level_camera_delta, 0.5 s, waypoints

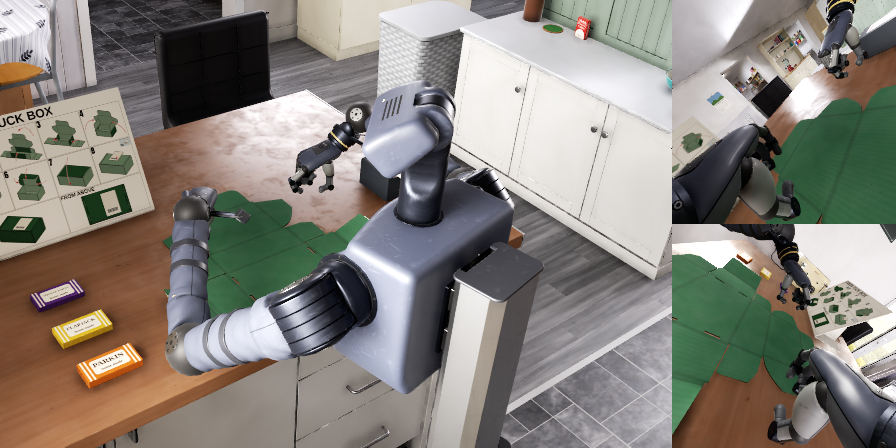R 3 1136 1757, -10 99 -5, -92 -12 -37, 25, tips 16 19 107, 17 74 107, 6 43 74, -10 40 66, -21 39 60. L -223 1124 1603, -3 92 39, -1 39 -92, 25, tips 16 -19 106, 17 -74 107, 6 -43 74, -10 -40 66, -21 -39 60. Base. Camera 2129, 3 57 82, 100 -6 0

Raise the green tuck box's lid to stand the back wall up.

R440532526501489498501t501500500i500500500m500500500r500500500l500500500 L511526578514476498501t500500500i500501500m500500499r500500500l500500500 B500500500
